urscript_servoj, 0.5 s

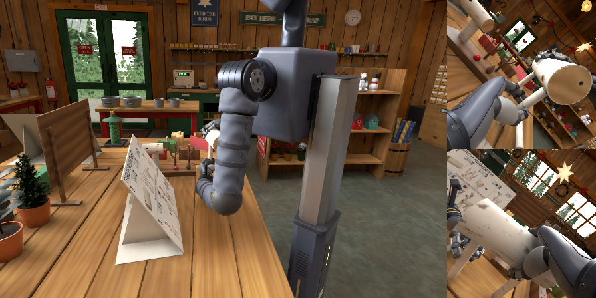R joints 12 38 -24 110 79 -47 -44, 485 -102 174, 24 41 -88, 40 78 48, 68, tips 18 7 125, 20 95 126, 4 85 126, -12 87 122, -28 102 103. L joints -6 15 -34 86 139 -27 -45, 400 -52 87, 0 -100 -1, -100 0 -4, 17, tips 15 -30 124, 24 -63 126, 6 -62 125, -10 -43 56, -22 -42 51. Torso joints 863. Base. Camera -374 806 562, 62 -72 -33, -75 -66 2
servoj([0.2096, 0.6548, -0.4232, 1.9118, 1.3765, -0.8193, -0.7672]) # right
rq_move(75) # right
set_thumb([0.018, 0.007, 0.125]) # right
set_index([0.020, 0.095, 0.126]) # right
set_middle([0.004, 0.085, 0.126]) # right
set_ring([-0.012, 0.087, 0.122]) # right
set_little([-0.028, 0.102, 0.103]) # right
servoj([-0.1104, 0.2538, -0.5853, 1.4995, 2.4294, -0.4732, -0.7918]) # left
rq_move(211) # left
set_thumb([0.015, -0.030, 0.124]) # left
set_index([0.024, -0.063, 0.126]) # left
set_middle([0.006, -0.062, 0.125]) # left
set_ring([-0.010, -0.043, 0.056]) # left
set_little([-0.022, -0.042, 0.051]) # left
set_torso([0.863])
set_base([0.000, 0.000, 0.0000])

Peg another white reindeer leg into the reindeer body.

servoj([0.1463, 0.6343, -0.4332, 1.9217, 1.2921, -0.7265, -0.8185]) # right
rq_move(114) # right
set_thumb([0.019, 0.044, 0.121]) # right
set_index([0.020, 0.075, 0.128]) # right
set_middle([0.004, 0.070, 0.122]) # right
set_ring([-0.012, 0.081, 0.121]) # right
servoj([-0.1065, 0.2537, -0.5890, 1.5001, 2.4288, -0.4694, -0.7870]) # left
rq_move(250) # left
set_thumb([0.015, -0.040, 0.122]) # left
set_index([0.023, -0.060, 0.124]) # left
set_middle([0.006, -0.055, 0.122]) # left
set_ring([-0.011, -0.043, 0.056]) # left
set_little([-0.021, -0.041, 0.051]) # left
set_torso([0.861])
